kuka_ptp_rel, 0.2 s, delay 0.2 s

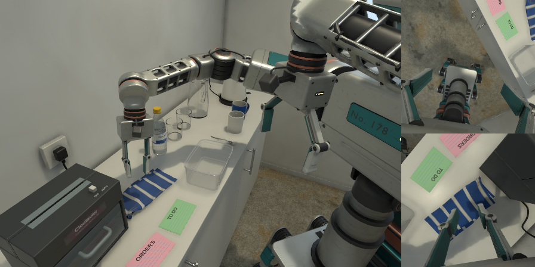R joints 107 34 -108 61 -97 92 -103, 719 -310 128, 9 16 -98, 98 15 11, 44. L joints 126 9 -83 91 -101 124 -136, 419 -14 349, 0 0 -100, 0 -100 0, 144. Torso joints 251. Camera 745 336 656, -30 -80 -53, -94 33 3

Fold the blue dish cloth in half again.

R: PTP_REL {A1 -0.98, A2 1.58, A3 1.60, A4 3.08, A5 -0.49, A6 -3.46, A7 10.54}
R: GRIP(40.3)
